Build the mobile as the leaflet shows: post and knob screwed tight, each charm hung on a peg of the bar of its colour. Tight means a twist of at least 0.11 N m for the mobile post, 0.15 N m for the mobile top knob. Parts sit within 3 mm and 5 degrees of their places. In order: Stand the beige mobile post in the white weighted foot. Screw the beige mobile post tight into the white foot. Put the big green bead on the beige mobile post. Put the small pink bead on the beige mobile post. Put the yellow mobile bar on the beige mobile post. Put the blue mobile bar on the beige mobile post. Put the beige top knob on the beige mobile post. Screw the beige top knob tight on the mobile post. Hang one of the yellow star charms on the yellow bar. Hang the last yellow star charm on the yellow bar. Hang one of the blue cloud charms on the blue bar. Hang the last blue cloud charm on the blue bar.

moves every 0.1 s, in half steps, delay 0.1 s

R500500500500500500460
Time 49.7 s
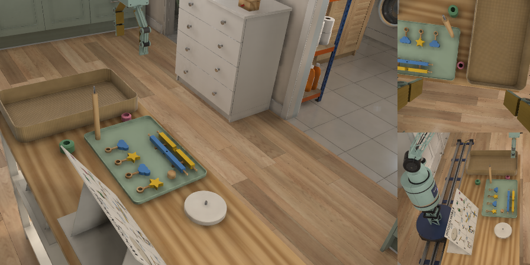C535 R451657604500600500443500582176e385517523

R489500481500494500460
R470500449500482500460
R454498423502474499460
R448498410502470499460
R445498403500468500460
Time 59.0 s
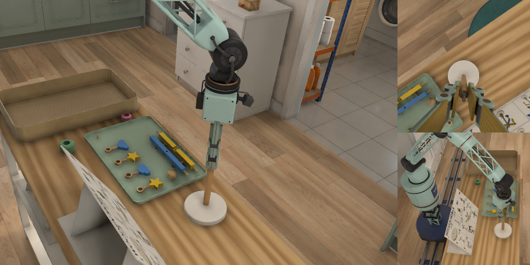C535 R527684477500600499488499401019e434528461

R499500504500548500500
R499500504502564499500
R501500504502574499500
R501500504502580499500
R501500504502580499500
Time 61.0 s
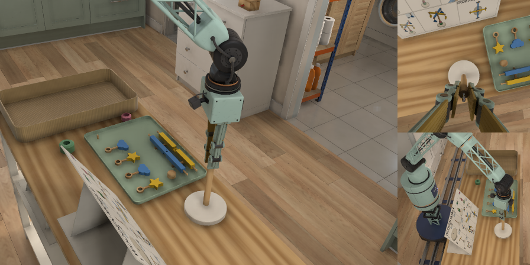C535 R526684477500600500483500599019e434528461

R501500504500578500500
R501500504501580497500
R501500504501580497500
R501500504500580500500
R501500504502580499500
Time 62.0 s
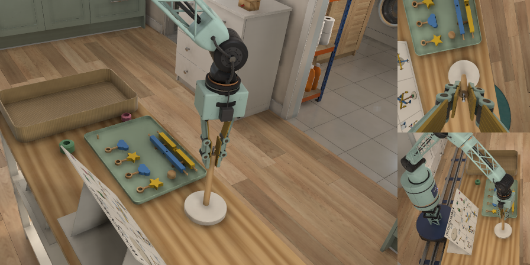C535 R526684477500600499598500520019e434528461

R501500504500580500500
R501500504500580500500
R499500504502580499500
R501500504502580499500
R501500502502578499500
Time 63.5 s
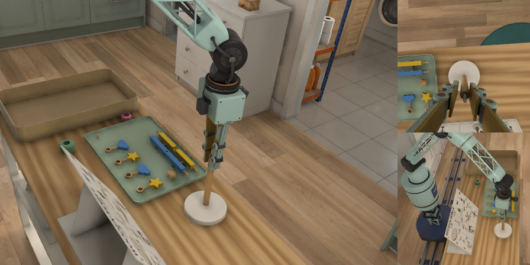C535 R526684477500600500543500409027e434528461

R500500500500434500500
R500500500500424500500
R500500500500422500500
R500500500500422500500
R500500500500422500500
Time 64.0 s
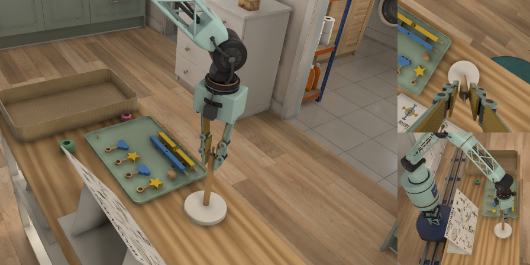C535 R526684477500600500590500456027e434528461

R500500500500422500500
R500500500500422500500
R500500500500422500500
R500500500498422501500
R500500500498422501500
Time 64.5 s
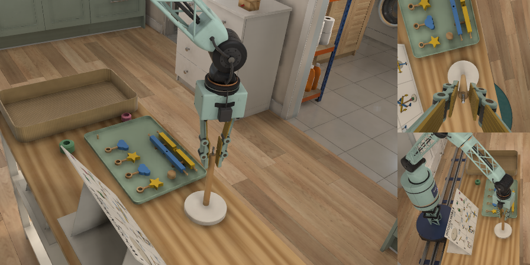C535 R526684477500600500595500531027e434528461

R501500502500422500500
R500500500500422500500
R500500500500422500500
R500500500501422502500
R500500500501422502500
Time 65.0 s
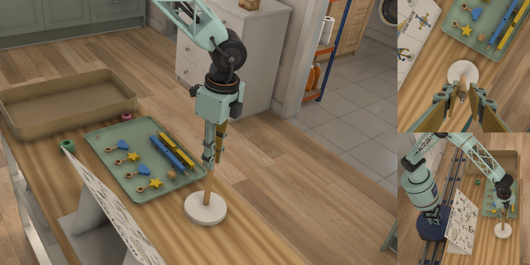C535 R526684477500600500547500588027e434528461

R500500500500422500500
R500500500500422500500
R500500500500422500500
R500502500500422500500
R500500500500422500500
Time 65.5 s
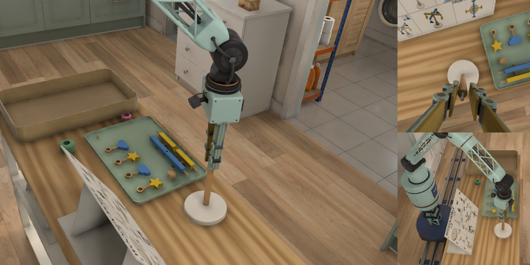C535 R527684477500600500473500596027e434528461

R500498500500422500500
R500500500500422500500
R500500500500422500500
R500500500500422500500
R500500500500422500500
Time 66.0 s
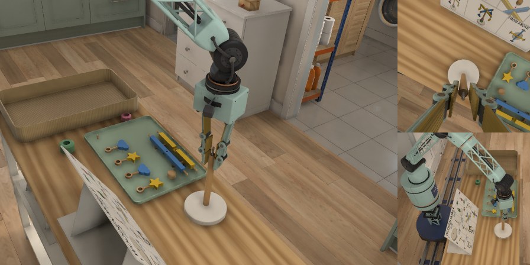C535 R527684477500600500414500550027e434528461

R500500500500422500500
R500500500500422500500
R500500500500422500500
R500500500500426500500
R500500500500430500500
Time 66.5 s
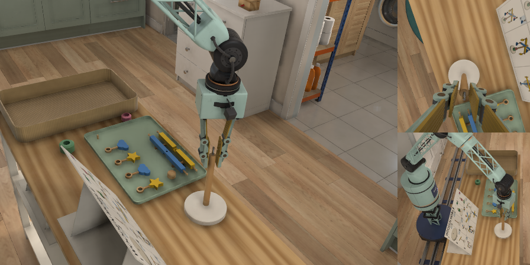C535 R527684477500600500403500477027e434528461

R500500500500442500500
R500500500500462500488
R500500500500480500500
R500500500500492500500
hold
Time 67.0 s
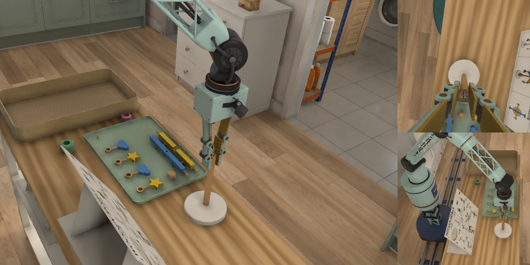C535 R526684477500600500420500440020e434528461

hold
hold
R503500501499524498500
R503500501499550498500
R503500501500566500500
R503500501502576499500
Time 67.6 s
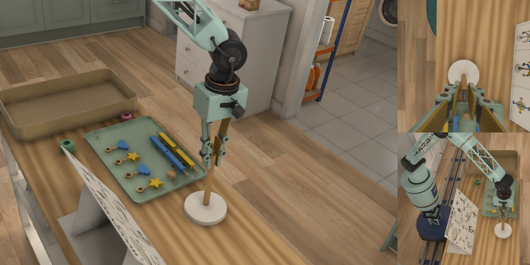C535 R526684477500600499410500456019e434528462

R503500501502580499500
R500500500500580500500
R500500500500580500500
R500500500499578498500
R500500500500578500500
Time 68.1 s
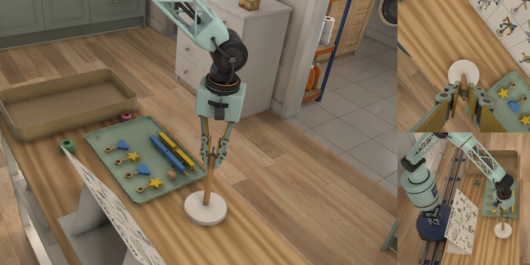C535 R527684477500600500404500529019e434528461

R498500501500578500500
R498500501500578500500
R499500503500578500500
R498500501500578500500
R498500501500580500500
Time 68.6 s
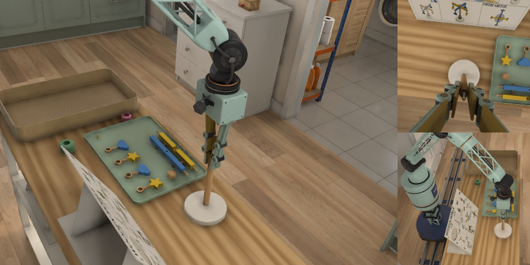C535 R527684477500600500451501587019e434528461

R499500503500580500500
R497500503501578502500
R497500503502578499500
R499500503502578499500
R499500503502578499500
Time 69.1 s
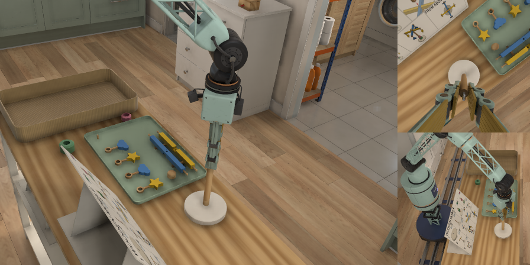C535 R527684477500600499526501597019e434528462

R499500503503578501500
R499500503503578501500
R499502503502578499500
R499500503500578500500
R499500504500578500500
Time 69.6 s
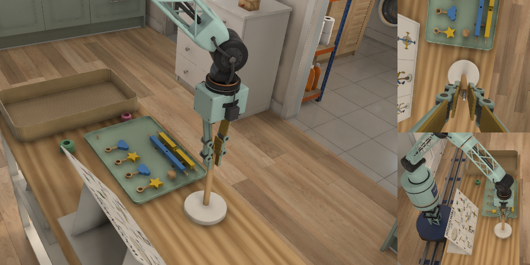C535 R527684477500600500586500552019e434528461

R501502504500580500500
R501502502502580499500
R501502502502578499500
R501502504502578499500
R501500504502578499500
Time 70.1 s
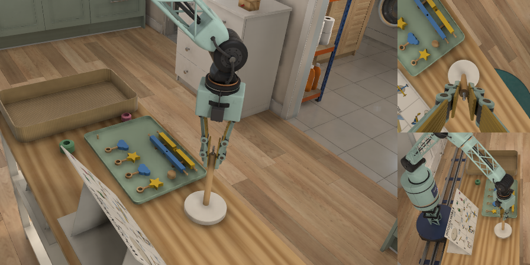C535 R526684477500600499597500477019e434528461

R501502504502578499500
R501502504502576499500
R501502504500572500500
R501500504500560500500
R503500503502542499500
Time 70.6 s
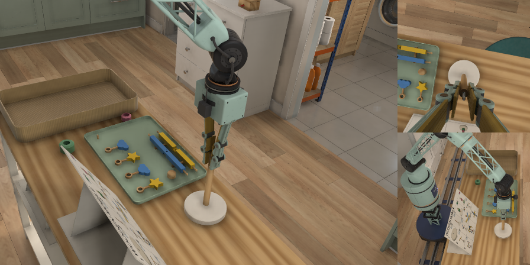C535 R526684477500600499556500417019e434528461

R503500501502524499514
R503500501502510499508
hold
R500500500
hold
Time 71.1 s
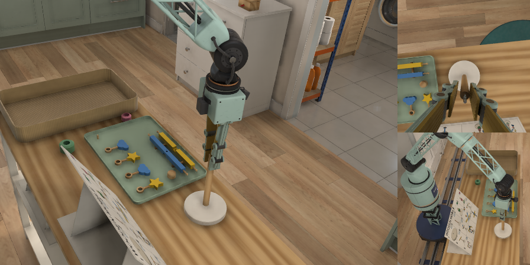C535 R527684477500600500536500407027e434528461

hold
R500500500500490500500
R500500500500468500500
R500500500500446500500
R500500500500430500500
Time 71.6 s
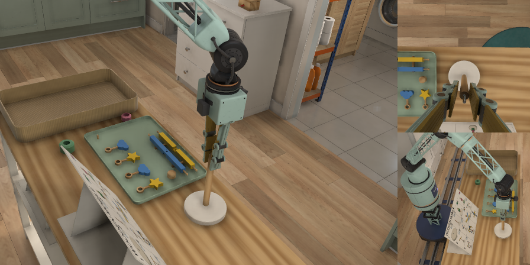C535 R527684477500600500552500414027e434528461

R500500500500424500500
R500500500500422500500
R500500500500422500500
R500500500500422500500
R500500500500422500500
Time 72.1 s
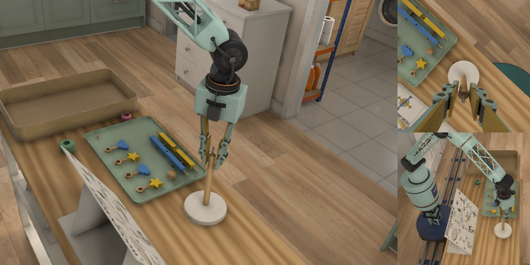C535 R527684477500600500596500472027e434528461

R500500500500422500500
R500500500500422500500
R500500500500422500500
R500500500500422500500
R500500500500422500500
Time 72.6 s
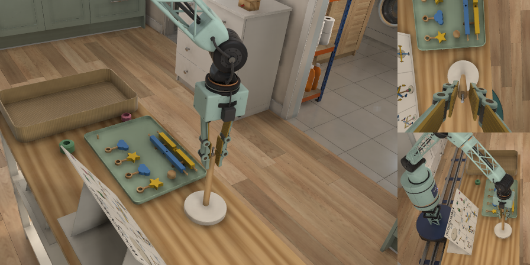C535 R527684477500600500588500547027e434528461

R500500500500422500500
R500500500500422500500
R500500500500422500500
R500500500500422500500
R500500500498422501500
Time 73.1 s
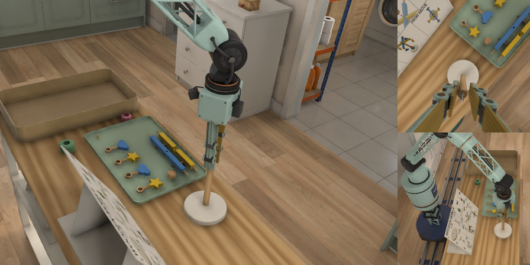C535 R527684477500600500531500595027e434528461

R500500500498422501500
R500500500500422500500
R499500498500422500500
R500500500500422500500
R501502502500422500500
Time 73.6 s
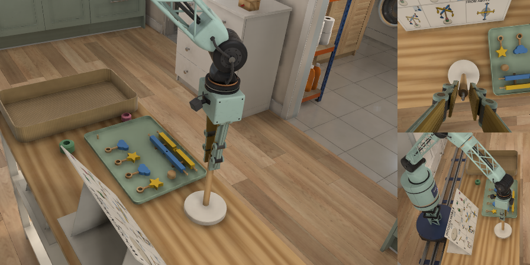C535 R527684477500600500457500590027e434528461

R500500500500422500500
R500500500500422500500
R500500500500422500500
R500500500500422500500
R500500500500422500500
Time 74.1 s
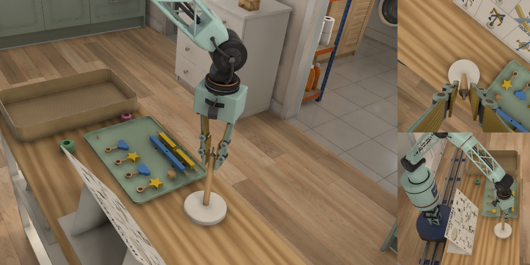C535 R527684477500600500406500535027e434528461

R500500500500422500500
R500500500498422501500
R500500500498426501500
R500500500500432500500
R499500498500448500500
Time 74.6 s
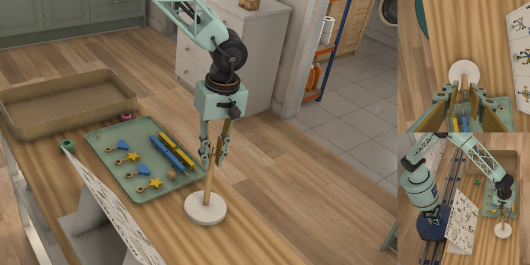C535 R527684477500600499407500462027e434528462

R500500500500464500487
R500500500500482500500
hold
R503500501
R503500501500500500500
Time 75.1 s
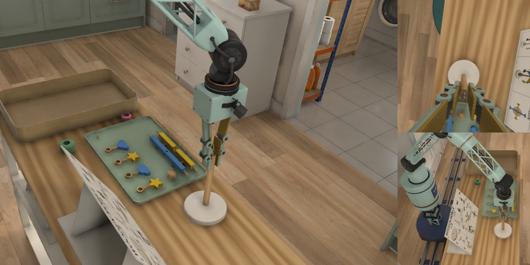C535 R526684477500600500419500442019e434528461

hold
hold
R503500501500524500500
R503500501502550499500
R503500501502566499500
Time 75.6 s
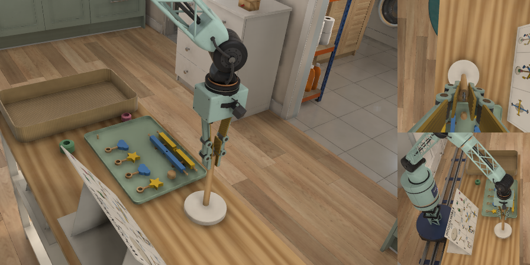C535 R526684477500600499415499447019e434528461

R503500501499576498500
R503500501499580498500
R503500501500580500500
R501500502500578500500
R501500502499578498500
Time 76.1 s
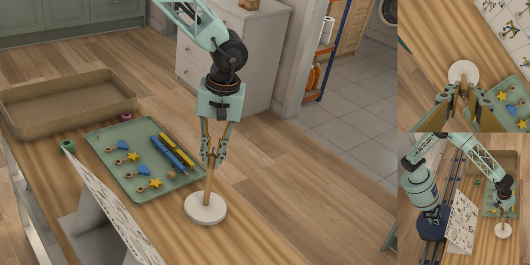C535 R526684477499600500403500523019e434529461

R501500502501580497500
R500500500502580499500
R500500500502580499500
R501500502500578500500
R499500503500578500500
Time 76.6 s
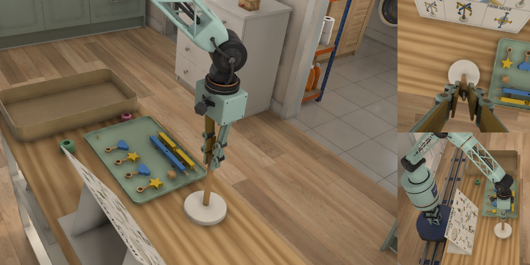C535 R527684477500600500446500584019e434528461

R499500503500578500500
R499500503500578500500
R499500503502578499500
R499500503502580499500
R499500503502580499500
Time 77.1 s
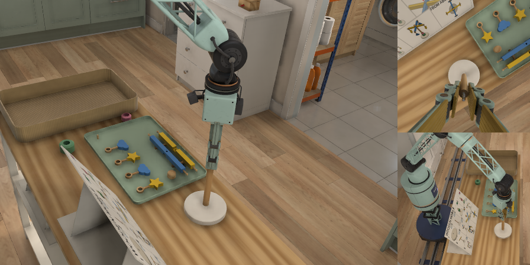C535 R527684477501600499519501598019e434528461

R499500503503578501500
R499500504503578501500
R499500504502578499500
R499500504500578500500
R499500503502580499500
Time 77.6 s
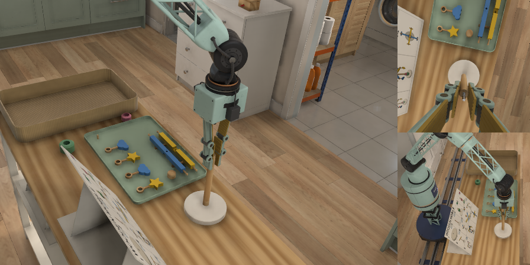C535 R526684477500600499581500558019e434528461

R501502502502580499500
R501502502502578499500
R501500504500578500500
R499500504500578500500
R501500504502578499500
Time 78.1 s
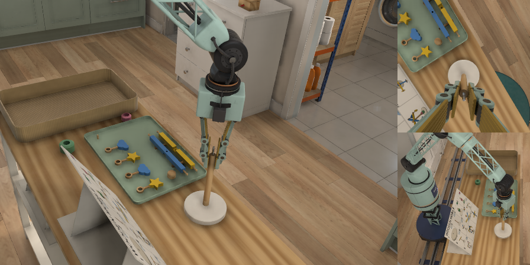C535 R526684477500600499600500493019e434528461

R501500504502578499500
R501502504502578499500
R501502504501576497500
R501502502502572499500
R503500503500560500500
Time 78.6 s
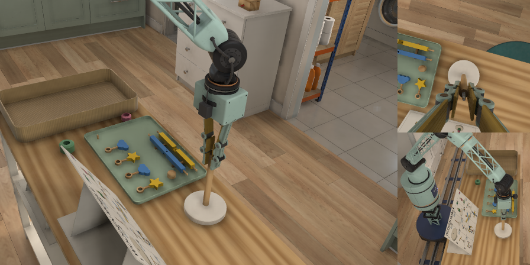C535 R526684477500600499562500422019e434528461

R503500503500544500500
R503500503500526500515
R501500502501510497508
hold
hold
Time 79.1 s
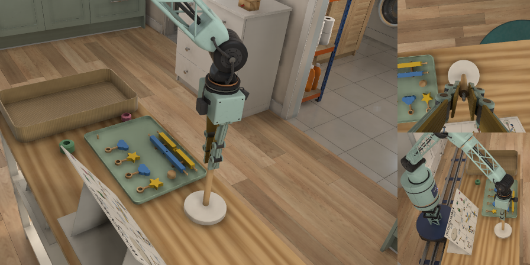C535 R526684477500600499537499407024e434528462

hold
hold
R500500500500490500500
R500502500501468502500
R500500500501446502500
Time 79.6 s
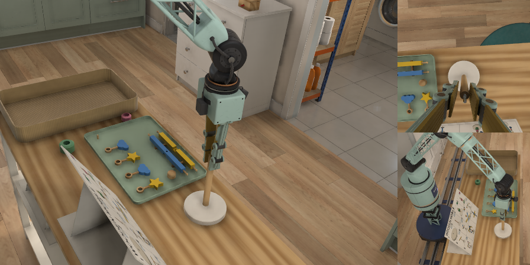C535 R526684477500600500543500410027e434528462

R502500499500430500500
R500500500500424500500
R500500500500422500500
R500500500500422500500
R500500500500422500500
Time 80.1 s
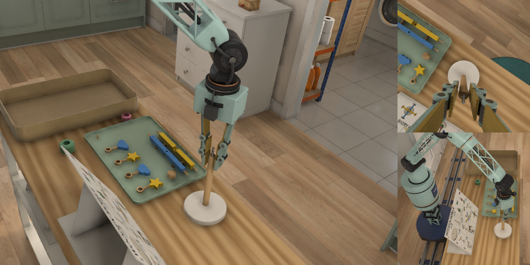C535 R527684477500600500591500459027e434528461

R500502500500422500500
R500500500500422500500
R500498500500422500500
R500500500500422500500
R500502500500422500500
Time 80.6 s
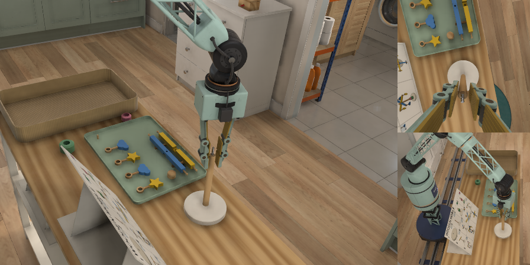C535 R527684477500600500594500533027e434528461

R500500500500422500500
R500500500500422500500
R500500500500422500500
R500500500498422501500
R500500500498422501500
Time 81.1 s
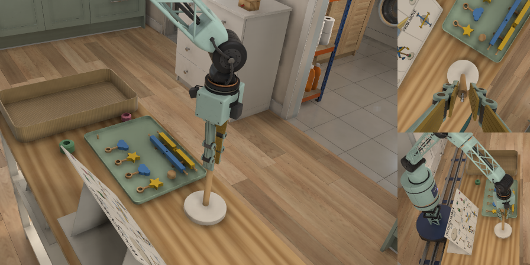C535 R527685477500600500545500589027e434528461

R500500500500422500500
R500500500501422502500
R500500500500422500500
R500500500500422500500
R499498498500422500500
